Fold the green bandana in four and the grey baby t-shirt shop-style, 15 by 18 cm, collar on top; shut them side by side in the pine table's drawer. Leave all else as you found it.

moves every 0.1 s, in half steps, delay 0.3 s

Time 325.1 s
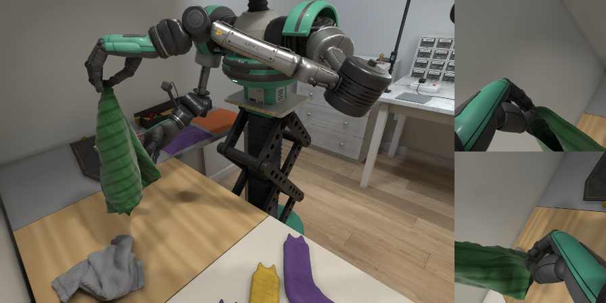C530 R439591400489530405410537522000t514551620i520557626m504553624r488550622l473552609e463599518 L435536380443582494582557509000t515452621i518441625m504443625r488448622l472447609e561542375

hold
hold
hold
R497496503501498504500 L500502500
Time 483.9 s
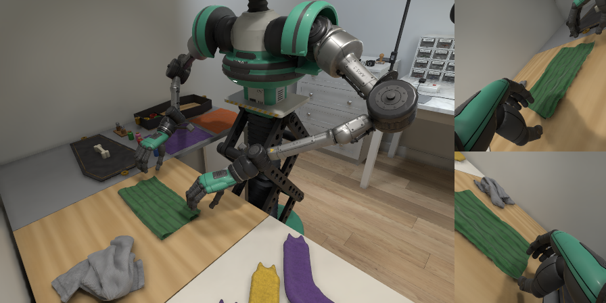C530 R424631447480593468448462423043t515518624i521576625m504577625r487576621l472578609e437572563 L475631397463593494592537515044t515482624i521424625m504424626r487423622l472422609e588557385

R500500500 L500500500e519530524
Le517530525
Le516530527
Le516530527
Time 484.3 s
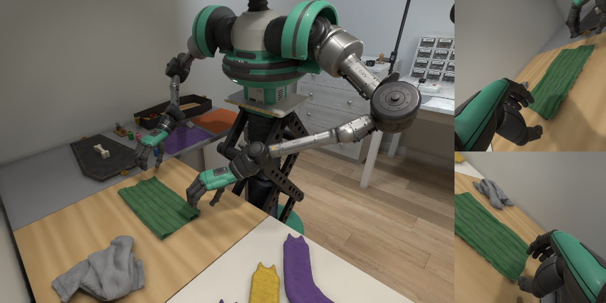C530 R424629447479593469448462423043t515518624i521576625m504577625r487577621l472578609e437570563 L475629397463593494592537515044t515482625i521424625m504424626r487423622l472422609e591559387

Le514530528
Le514532531
Le511532534
Le512534537
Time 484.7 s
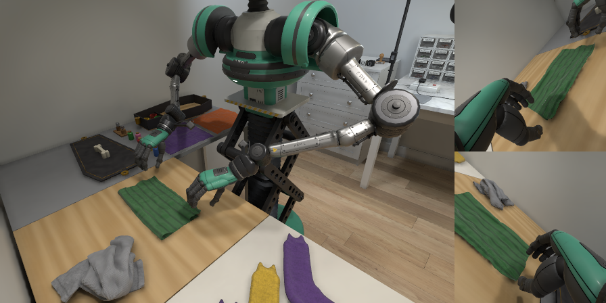C530 R424630448479593469448462423043t515518624i521576625m504577625r487577621l472578609e437570564 L475629397463593494592537515044t515482625i521424625m504424626r487423622l472422609e594565392

Le510534538
R500496500503496500500t500494500i500505500m500505500r500505500l500506500 L501496501500502500500t500505500i500495500m500495500r500496500l500495500e507520524
R497486500504488499500t500489500i500511500m500511500r500511500l500511500 L503488500500508497500t500510500i500490500m500490500r500490500l500490500e503492494
R497480500506480500500t500488500i500512500m500512500r500512500l500511499 L503480500499514493500t500512500i500488500m500488500r500488500l501491500
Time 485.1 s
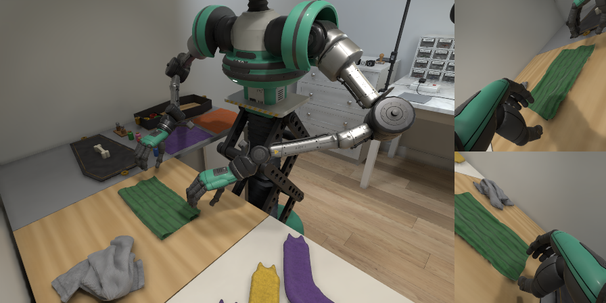C530 R424629447479593469448462423043t515518624i521576625m504577625r487577621l472578609e437570564 L475629397463593494592537515044t515482625i521424625m504424626r487423622l472422609e596571399

R496480501508474500500 L504480499499518490500
R497480500510472499500t500496500m500503500 L504480499499518490500l500497499
R494478500510470499500l500502499 L504480496500520492500
R494480500510470499500 L504480499500520492500
